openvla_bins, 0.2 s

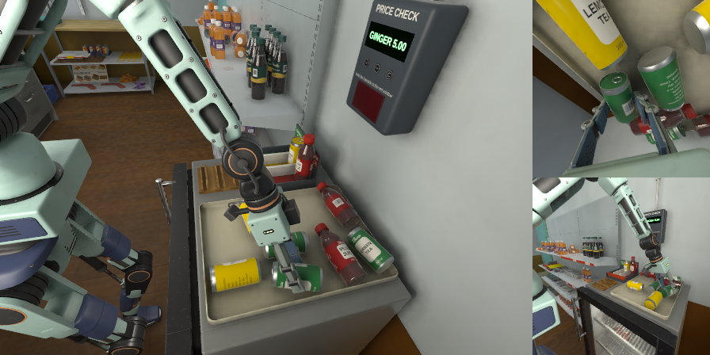R 63 197 525, 36 84 41, 8 -47 88, 53. Base. Camera 536, 5 -77 -64

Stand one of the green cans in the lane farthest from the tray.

131 103 121 140 132 135 88 128 128 128
